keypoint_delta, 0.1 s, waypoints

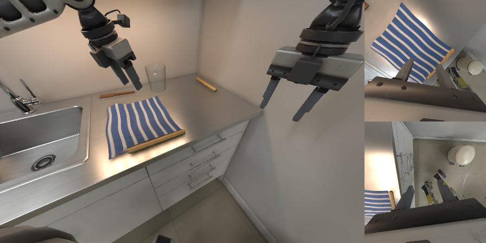R 234 167 239, 0 100 0, 70 0 -72, 60. L -163 160 372, 16 96 23, 81 0 -58, 58. Base. Camera 1277, 0 66 75, 100 0 0

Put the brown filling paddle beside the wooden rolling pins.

R500499500 L500499499499501500498500499 B591493412
